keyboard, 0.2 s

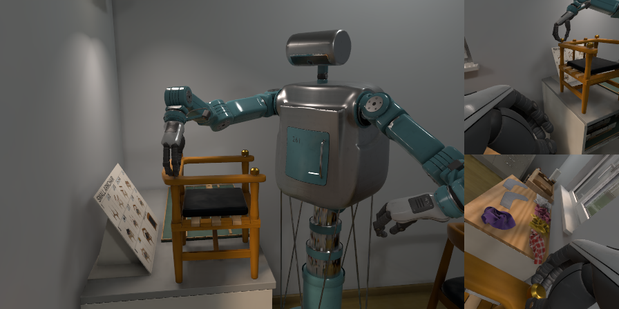R -163 278 1040, 0 100 1, -18 1 -98, 17, tips 14 30 124, 23 62 124, 6 64 125. L 344 351 787, -10 80 60, 100 6 7, 8, tips 15 -35 124, 24 -58 125, 6 -59 125. Base. Camera 1387, 0 22 98, 100 1 0

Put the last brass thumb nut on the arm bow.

R> a1 f1 w3 x15
